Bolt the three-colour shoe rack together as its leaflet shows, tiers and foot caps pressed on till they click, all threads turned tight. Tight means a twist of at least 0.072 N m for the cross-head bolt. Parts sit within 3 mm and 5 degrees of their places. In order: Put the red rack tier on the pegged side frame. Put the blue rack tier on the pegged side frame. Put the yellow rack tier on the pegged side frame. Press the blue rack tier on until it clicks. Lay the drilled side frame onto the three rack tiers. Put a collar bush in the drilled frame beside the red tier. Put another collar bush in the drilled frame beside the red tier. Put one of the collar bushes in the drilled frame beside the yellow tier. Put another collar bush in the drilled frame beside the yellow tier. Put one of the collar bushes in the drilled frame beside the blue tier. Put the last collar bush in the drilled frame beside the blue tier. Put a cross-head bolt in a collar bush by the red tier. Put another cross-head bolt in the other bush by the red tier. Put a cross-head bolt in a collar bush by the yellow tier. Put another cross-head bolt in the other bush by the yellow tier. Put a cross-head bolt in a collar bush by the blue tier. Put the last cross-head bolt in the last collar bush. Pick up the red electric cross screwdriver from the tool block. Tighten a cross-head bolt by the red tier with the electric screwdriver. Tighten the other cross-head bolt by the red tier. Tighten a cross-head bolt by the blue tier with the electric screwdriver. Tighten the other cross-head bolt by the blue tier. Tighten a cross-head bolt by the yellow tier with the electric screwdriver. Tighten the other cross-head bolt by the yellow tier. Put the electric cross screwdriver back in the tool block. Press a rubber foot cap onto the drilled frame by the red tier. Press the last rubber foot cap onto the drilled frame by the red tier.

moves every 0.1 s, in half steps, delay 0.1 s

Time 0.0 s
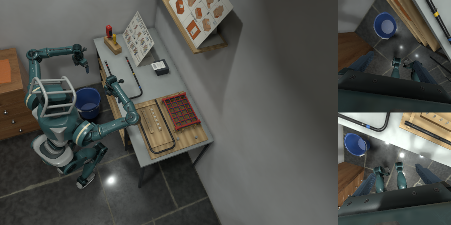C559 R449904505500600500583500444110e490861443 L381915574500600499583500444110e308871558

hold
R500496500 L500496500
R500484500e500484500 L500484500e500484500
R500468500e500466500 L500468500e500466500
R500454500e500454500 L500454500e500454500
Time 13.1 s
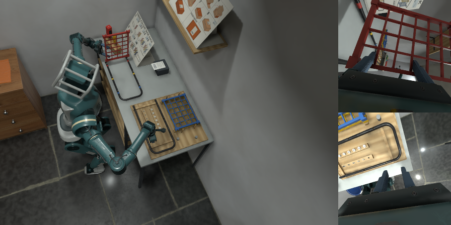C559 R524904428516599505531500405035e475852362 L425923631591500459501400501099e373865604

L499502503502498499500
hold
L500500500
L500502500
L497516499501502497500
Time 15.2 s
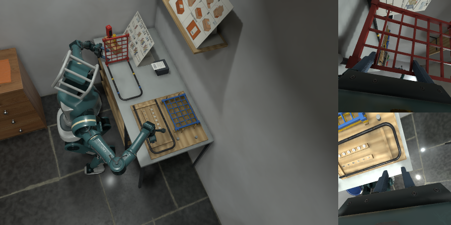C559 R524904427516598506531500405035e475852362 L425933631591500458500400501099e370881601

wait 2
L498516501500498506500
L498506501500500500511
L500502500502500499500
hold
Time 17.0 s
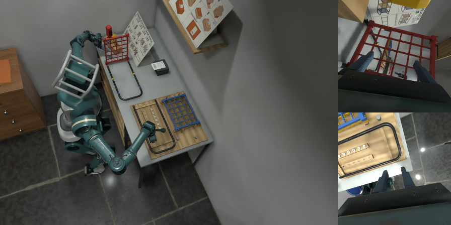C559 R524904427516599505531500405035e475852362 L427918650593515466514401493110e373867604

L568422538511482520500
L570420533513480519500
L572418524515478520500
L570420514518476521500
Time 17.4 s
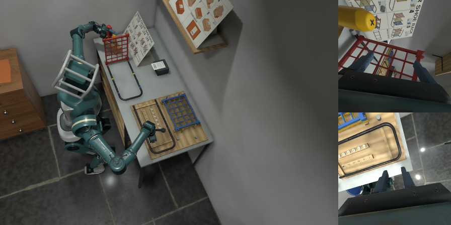C559 R524904428516599505531500405035e475852362 L441901658593531480529405488110e379843603

L563422504520474523500
L553428495523474519500
L544432487527476516500
L535438484528478514500
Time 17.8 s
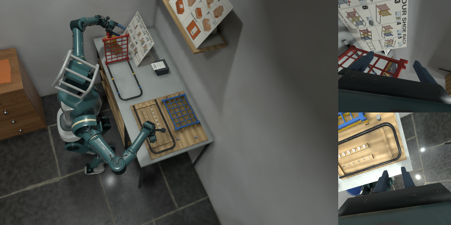C559 R525904427516599505531500405035e475852362 L453887659589545500544412482110e382824597

L528440482533482510500
L523442480535486505500
L521446480537494496500
L524450483537502492500
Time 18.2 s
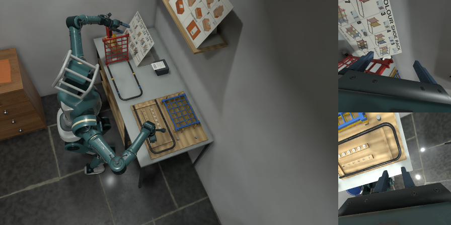C559 R525904427516599505531500405035e475852362 L460874655584548523553421470110e381809586

L532458483536508488500
L542464480535510486500e446546520
L552474472535514484500e450566534
L561486462532514487500
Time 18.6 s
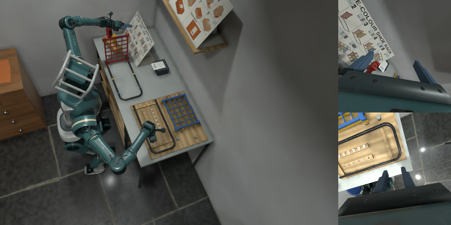C559 R524904427516599505531500405035e475852362 L467864651589534531546428448110e369813586

L568504445527514493500
L571522428523512501500
L562538416519508506500
L553550412515506512500
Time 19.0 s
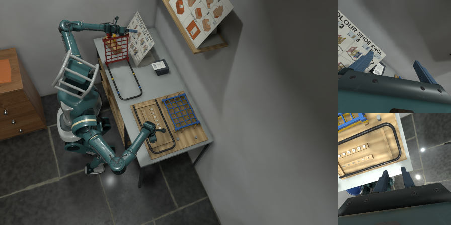C559 R524904427516599505531500405035e475852362 L480865640593524528537439430110e362831595

L544558411511504515500
L535562410510502516500
L530564408509500514500
L527566411508500512500
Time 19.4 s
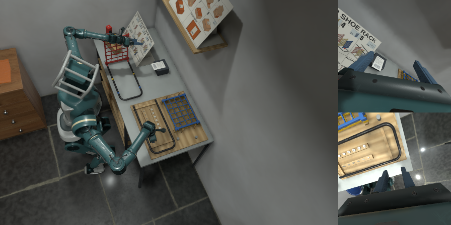C559 R525904427516599505531500405035e475852362 L490877621591531527540449424110e365850601

L527566411507502508500
L529566410507504508500
L533566411504504507500
L540564413502504506500
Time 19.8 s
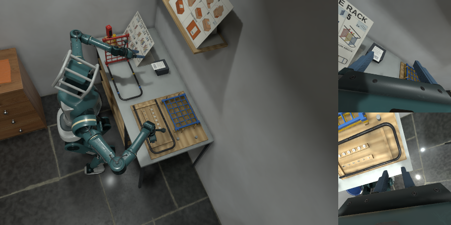C559 R524904427516599505531500405035e475852362 L496890601589536528543457420110e375860605

L547562414502506506500
L551560415502508506500
L554558416501508508500
L558556415501508508500
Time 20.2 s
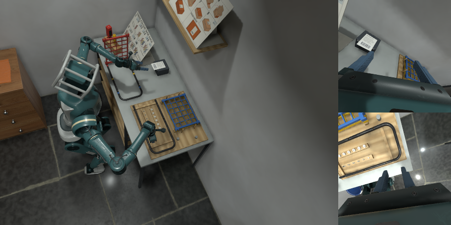C559 R524904427516599505531500405035e475852362 L507905581588540524541461417110e395880604

L560552416501508510500
L560552416502508512500
L563550417503506514500e593546456
L562550416503506516500e595538449
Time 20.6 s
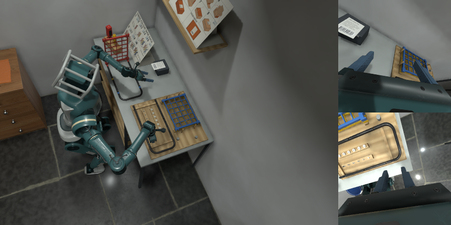C559 R524904428516599505531500405035e475852362 L520917563586547520539465415110e415893596

L565548417503506516500e593530443
L563548417504506518500
L563546417505506521500
L562544414508506523500
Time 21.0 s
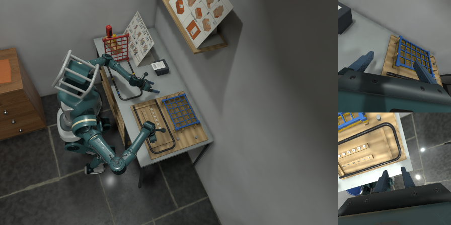C559 R524904427516599505531500405035e475852362 L532926547581555518539471413110e429897586

L562542414510506524500e591498412
L562540414511504526500e589488402
L563538417514502529500e585480389
L558536423516502528500e575476379
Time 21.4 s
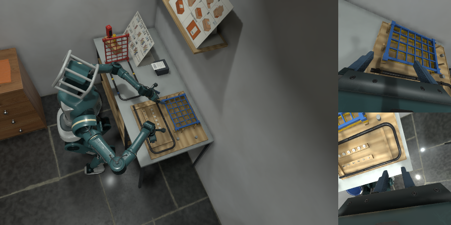C559 R524904428516599505531500405035e475853362 L545935529571568519539485409110e448898568

L552532447513502521500
L539528472509500514500
L522516490
hold
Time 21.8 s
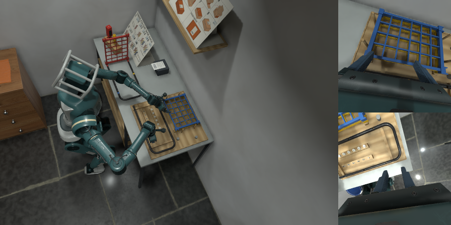C559 R525904427516599505531500405035e475852362 L555942517559576526540500408110e460893546

L501500502
hold
hold
hold
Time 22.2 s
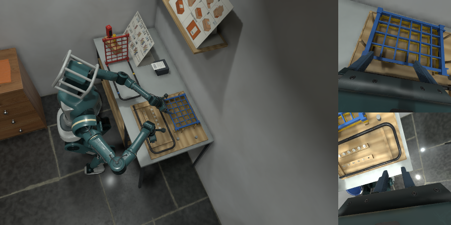C559 R524904428516599505531500405035e475852362 L556942516559576526540500408110e461893544

L510520503498500501500
L519540506497500503500
L524546509
L524540509
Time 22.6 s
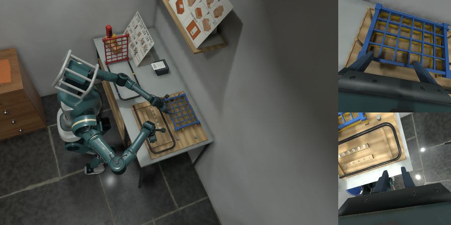C559 R525904427516599505531500405035e475852362 L559947517558578525540500408110e461894541

L520532508
L517524507
L510512505
hold
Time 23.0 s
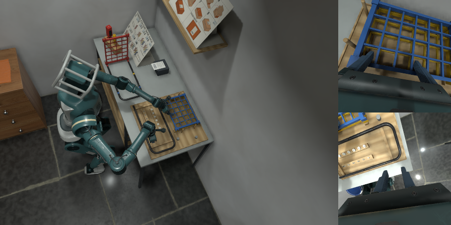C559 R525904427516599505531500405035e475852362 L563954519558578525540500408110e463893532

hold
L500500500500500500460
L500500500500500500460
L500500500500500500460
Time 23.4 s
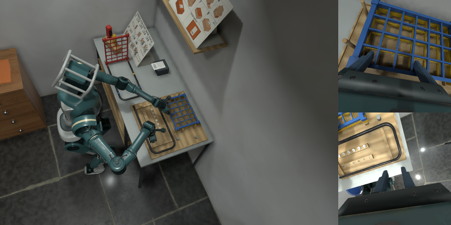C559 R525904427516599505531500405035e475852362 L563954519558578525540500408105e463893532

L500500500500500500460
L500500500500500500490
L500500500500500500490
L500488500500500500490
L498464501
L500440500
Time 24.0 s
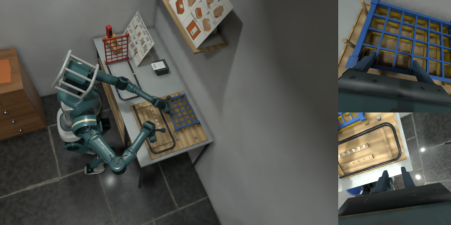C559 R525904427516599505531500405035e475852362 L562953519558578525540500408099e463893533

L499430503499500498500
L494434508494502494500e495488559
L485442518487506487500e479502587
L472452529481510481500e461518608
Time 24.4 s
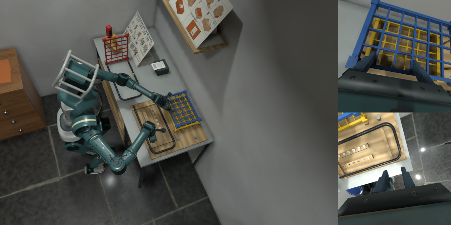C559 R525904427516599506531500405035e475852362 L562939520560577522539496408099e462890547

L458462533475512477500e442528617
L448470534471512476500
L441478531471512476500
L438484527469514477500
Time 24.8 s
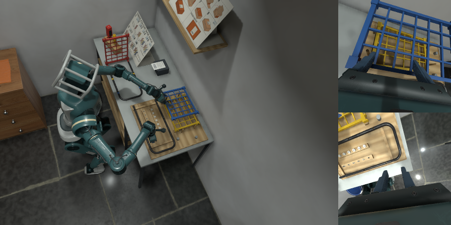C559 R525904428516599506531500405035e475852362 L554932526571570506530477408099e452895565

L436490524468514479500
L438494523468514479500
L437498521468512479500
L436498522466512482500
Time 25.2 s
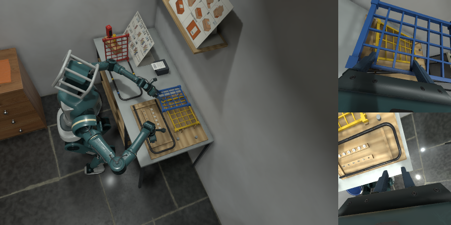C559 R525904427516599506531500405035e475852362 L541929532581557484516453413099e433901581

L436498522466512482500
L433496521466514482500
L425494517466514482500
L417488516467514484500
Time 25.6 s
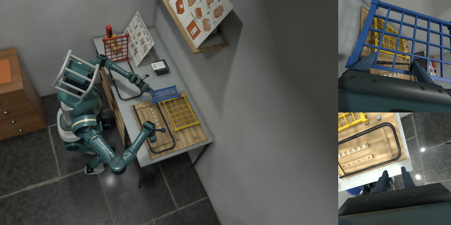C559 R525904427516599506531500405035e475852362 L528928536585539465501432427099e414901591

L407486519466514486500
L400484528466512493500
L397482539466508499500
L397480545468504505500
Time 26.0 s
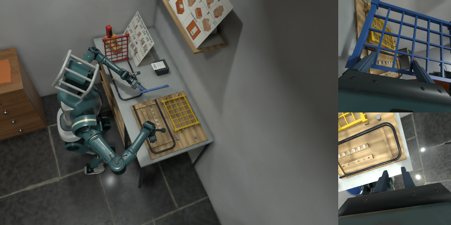C559 R525904428516599506531500405035e475852362 L506925542584518449487415449099e394886602

L398482549470500510500
L397484545471500514500
L395488538472500516500
L393490528468496513500
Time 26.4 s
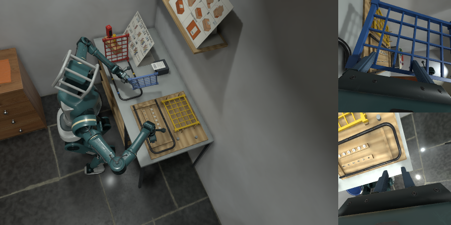C559 R525904428516599505531500405035e475852362 L484921552583513446494405469099e378869605

L397492520465490508500
L408498521465484503500
L422506526472480499500
L444516527480478498500
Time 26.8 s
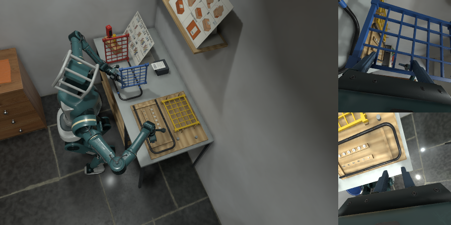C559 R524904427516599505531500405035e475852362 L464920557587504451501400492099e370859604

L465528522489482499500
L484528514496490499500
L494516506
hold
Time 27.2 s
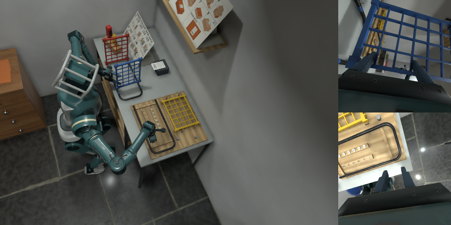C559 R525904428516599505531500405035e475852362 L457924561592500461500400500099e371860604

hold
L501516496500504500500
L501530491500508500500
L500534494
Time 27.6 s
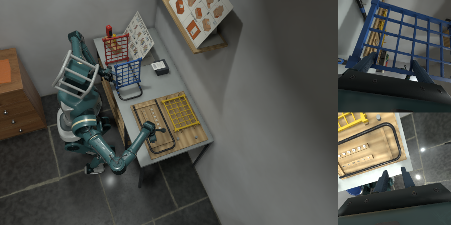C559 R524904427516599505531500405035e475852362 L457926561592500460500400500099e371861604

L499526498
L500522500
L500520500500500500500
L500512500
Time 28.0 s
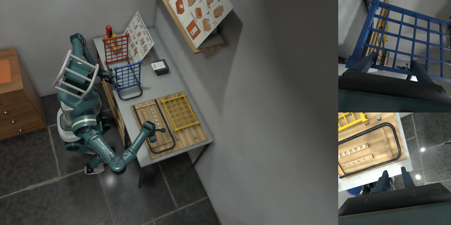C559 R524904427516599505531500405035e475852362 L457932560590500457500400500099e374867604

hold
L500500500
hold
L500500500500500500511
hold
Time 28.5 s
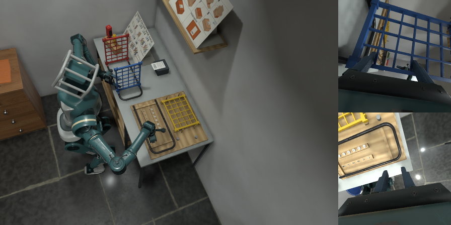C559 R525904427516599505531500405035e475852362 L457933560590500457500400500099e374868604

L500502500
hold
L497500503
L479500511
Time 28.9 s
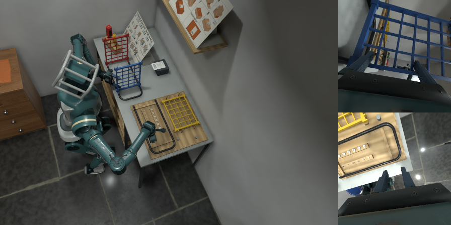C559 R524904427516599505531500405035e475852362 L457933560590500457500400500110e374868604

L458500520
L453500524501502504500
L462498525504502507500
L483498525511504515500
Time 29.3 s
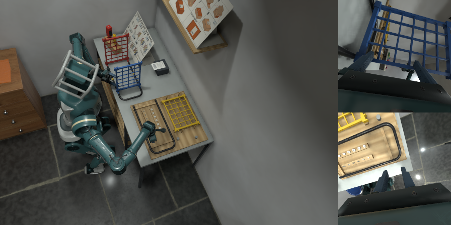C559 R524904428516599505531500405035e475852362 L450933564590501457501400499110e372864604

L505500526518504523500
L518498530524502528500
L522494535527500529500
L522490539528500526500
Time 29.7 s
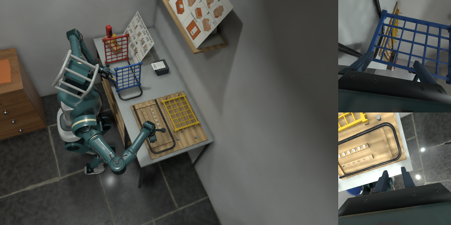C559 R525904427516599505531500405035e475852362 L449933569588520456516402487110e369854603

L520486542531498523500
L518482547534494520500
L515474552535492518500
L513468557537490515500
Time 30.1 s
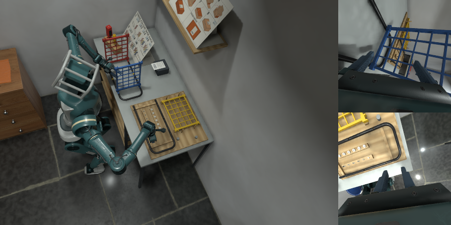C559 R525904427516599505531500405035e475852362 L454929580582546467535413464110e365841599

L512462559537490511500
L508454561537490504500
L504448562537490498500
L500444563537490490500
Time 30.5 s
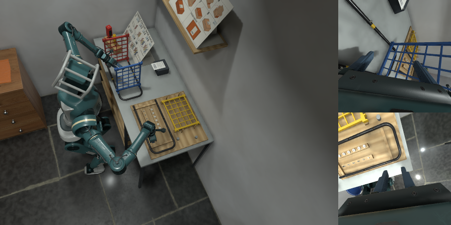C559 R525904427516599505531500405035e475852362 L456922591580557485543426448110e361835595

L499442559535492486500
L501444552533494480500
L505446545532496475500
L513450533526498470500
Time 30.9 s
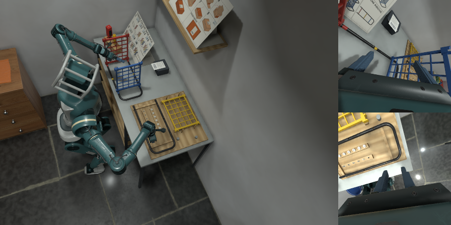C559 R525904427516599506531500405035e475852362 L457909604587549505538439431110e345842588

L524452521521498468500
L539452508515498470500
L550450498511500471500
L560444490506500475500
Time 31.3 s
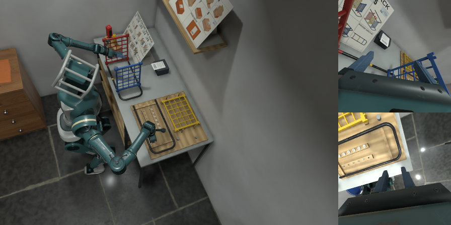C559 R524904427516599506531500405035e475852362 L463899608595528512527443423110e340863586

L571434486499500479500
L581422483494498483500e555574530
L582418481492498488500
L581418479492498496500
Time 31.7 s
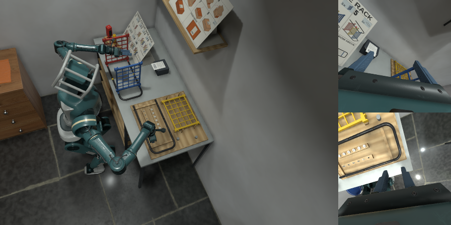C559 R524904427516599505531500405035e475852362 L478885605598515512519439423110e351878592

L578422474493498504500e588460555
L579432465495498510500e588420555
L583448451499502517500
L586468437501506523500
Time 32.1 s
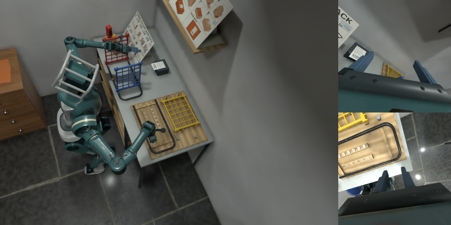C559 R524904428516599505531500405035e475852362 L493871600597518513522436426110e364870601

L586490429503506527500
L582510424506508530500
L576528419508508531500e618420494
L570540419508508529500e618424479
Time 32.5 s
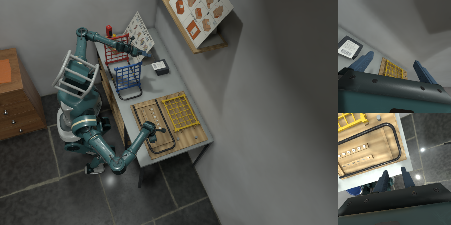C559 R524904427516599505531500405035e475852362 L511868585593536509530443424110e388851606

L564550419508506529500
L560558421509506527500
L556566422509506527500
L550572424508506525500e605476450
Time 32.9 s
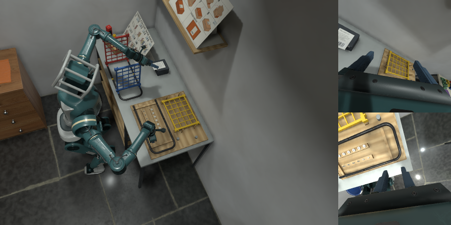C559 R524904427516599505531500405035e475852362 L526880566583556508537456418110e419837598

L546574425510504522500
L543578428511504521500
L540584432511504520500
L540586436512502517500e588518430
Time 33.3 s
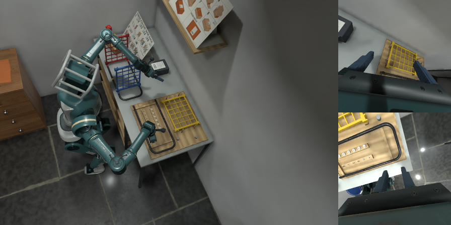C559 R524904427516599505531500405035e475852362 L535894552573567509541467415110e435835589

L538586437514502516500e583524426
L536588437513502514500e577536423
L535590440515502512500e570546421
L533592440514502510500e563550417
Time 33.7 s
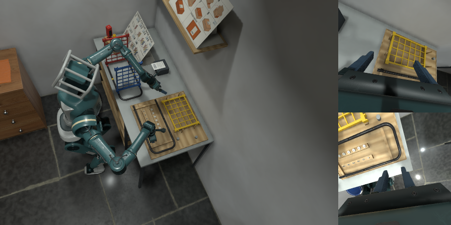C559 R525904427516599505531500405035e475852362 L543912538565575515543481412110e453841573

L530590439516504509500
L530590439515504508500
L533588440514504504500e538584418
L533580449511504502500e524588427
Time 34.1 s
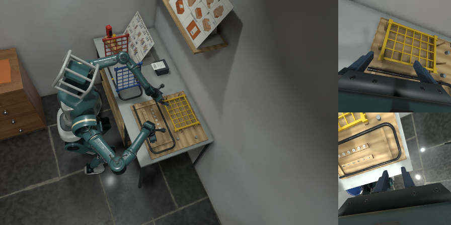C559 R524904427516599505531500405035e475852362 L550934523560577523541495409110e466858551

L530566464509502501500e512574437
L525544481504502501500e509550451
L515520493
L505504503
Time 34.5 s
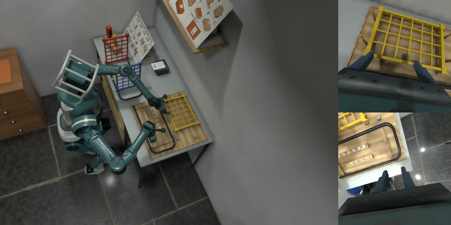C559 R525905427516599505531500405035e475852362 L555946516559577525540500408110e468868541

hold
hold
hold
L511518502
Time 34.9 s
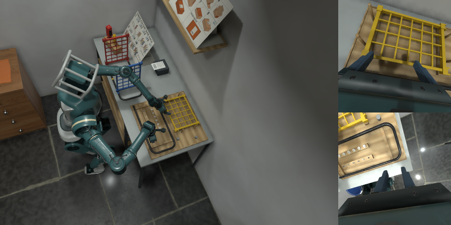C559 R525904427516599505531500405035e475853362 L556946517559577525540500408110e468869541

L523534505
L525542506501500502500
L526536508
L522530507
